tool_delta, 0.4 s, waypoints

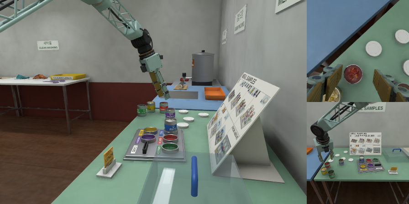R 53 236 1173, 35 92 14, 40 -1 -92, 74. Base. Camera 1205, 0 23 97, 100 2 0

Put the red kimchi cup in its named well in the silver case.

R501489510502503501500 B500500500
